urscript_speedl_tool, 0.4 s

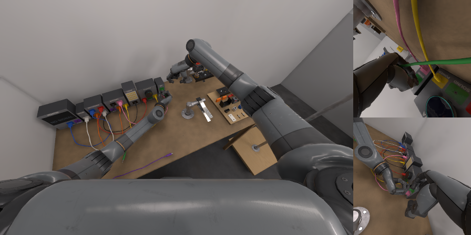R 1 484 548, -6 100 -2, -99 -5 12, 18, tips 17 22 108, 26 70 109, 6 43 75, -13 40 66. L -99 587 566, -37 -3 93, -88 -30 -36, 0, tips 19 -35 124, 24 -45 117, 6 -42 116, -12 -33 68. Base. Head 0 58. Camera 1485, 0 85 53, 100 0 0

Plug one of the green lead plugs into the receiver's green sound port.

speedl(in_tool([0.000, 0.000, 0.000, 0.00, 0.00, 0.00]), a=5) # right
rq_move(207) # right
set_thumb([0.000, 0.000, 0.000]) # right
set_index([0.000, 0.000, 0.000]) # right
set_middle([0.000, 0.000, 0.000]) # right
set_ring([0.000, 0.000, 0.000]) # right
speedl(in_tool([0.001, 0.002, 0.012, 0.00, 0.00, 0.00]), a=5) # left
rq_move(255) # left
set_thumb([0.000, 0.000, 0.000]) # left
set_index([0.000, 0.000, 0.000]) # left
set_middle([0.000, 0.000, 0.000]) # left
set_ring([0.000, 0.000, 0.000]) # left
set_base([0.000, 0.000, 0.000])
set_head([0.00, 0.00])
